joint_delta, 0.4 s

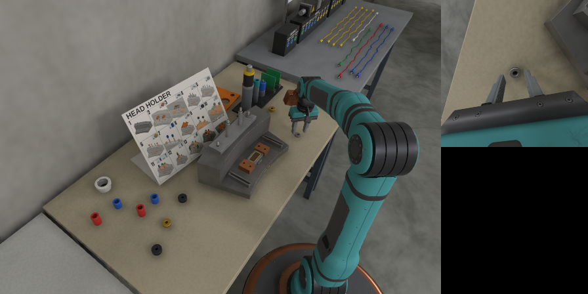R joints 19 0 115 0 65 -8, 596 -182 34, 0 0 -100, 19 98 0, 40. Base. Camera -211 488 949, 65 -24 -72, -35 -94 1

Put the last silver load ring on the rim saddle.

R498504506500491502500 B500500500
